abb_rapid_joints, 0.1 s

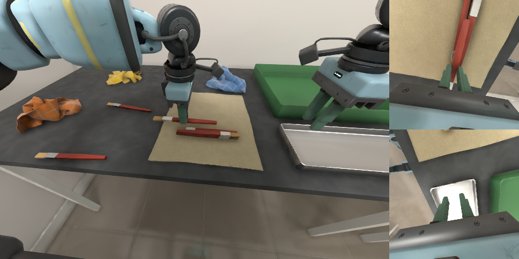R joints 156 49 -98 103 -69 98 -35, 512 -251 106, 0 0 -100, 100 0 0, 26. L joints 151 21 -100 90 -69 88 -23, 543 69 60, 0 0 -100, -100 1 0, 15. Torso joints 214. Base. Head 6 46. Camera 253 8 312, 69 7 -72, 10 -100 0
T_ROB_R: MoveAbsJ [156.2,48.6,-97.9,103.4,-69.3,98.5,-35.1], vmax, fine, tool0;
T_ROB_R: g_MoveTo 25.7;
T_ROB_L: MoveAbsJ [151.0,20.5,-100.4,90.0,-68.9,88.1,-23.4], vmax, fine, tool0;
T_ROB_L: g_MoveTo 14.7;
Set_torso [213.7];
Set_base [0.0,0.0,0.0];
Set_head [5.7,45.9];

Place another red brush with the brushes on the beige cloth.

T_ROB_R: MoveAbsJ [156.3,48.6,-97.9,103.4,-69.2,98.5,-35.1], vmax, fine, tool0;
T_ROB_L: MoveAbsJ [150.8,15.3,-100.1,85.4,-68.1,87.5,-22.0], vmax, fine, tool0;
T_ROB_L: g_MoveTo 12.8;
Set_base [0.2,0.0,0.0];
